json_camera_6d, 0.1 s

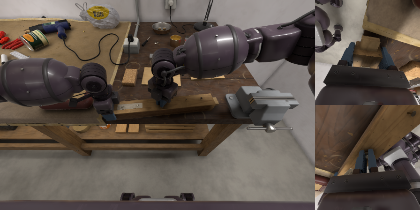R 18 -15 504, 0 60 80, 81 47 -35, 9. L -188 23 514, 1 60 80, -12 -80 59, 60. Camera 456, 0 -60 -80
{"right": {"position": [0.018, -0.015, 0.504], "rotation": [0.590, -0.645, 0.486, 0.808, 0.473, -0.353], "gripper": 0.009}, "left": {"position": [-0.188, 0.023, 0.514], "rotation": [-0.993, 0.101, -0.064, -0.119, -0.797, 0.593], "gripper": 0.060}}

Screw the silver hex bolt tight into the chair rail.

{"right": {"position": [0.018, -0.015, 0.504], "rotation": [0.849, -0.425, 0.314, 0.528, 0.677, -0.512], "gripper": 0.024}, "left": {"position": [-0.188, 0.022, 0.513], "rotation": [-0.992, 0.105, -0.066, -0.124, -0.798, 0.589], "gripper": 0.050}}
